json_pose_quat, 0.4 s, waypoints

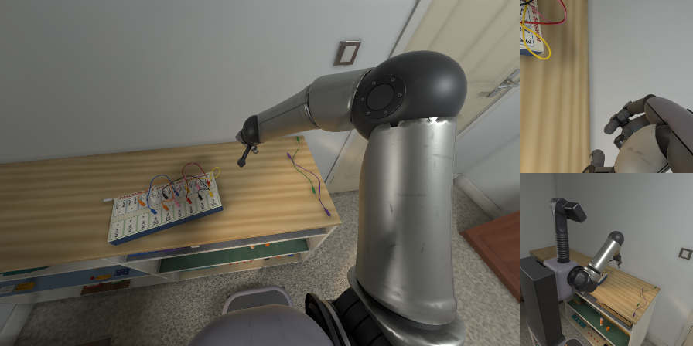R 582 -42 231, 22 -31 -93, 81 58 0, 13, tips 14 22 90, 15 57 92, 5 36 62, -8 34 55. Base. Head -8 52. Camera 126 -14 672, 61 -8 -79, -14 -99 0
{"arm": {"position": [0.582, -0.042, 0.231], "rotation": [0.170, 0.450, 0.872, -0.087], "gripper": 0.013, "thumb": [0.014, 0.022, 0.090], "index": [0.015, 0.057, 0.092], "middle": [0.005, 0.036, 0.062], "ring": [-0.008, 0.034, 0.055]}, "base": [0.000, 0.000, 0.000], "head": [-0.140, 0.909]}

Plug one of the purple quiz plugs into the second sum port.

{"arm": {"position": [0.582, -0.041, 0.232], "rotation": [0.171, 0.450, 0.872, -0.088], "thumb": [0.014, 0.022, 0.091]}, "base": [0.005, -0.083, 0.001]}
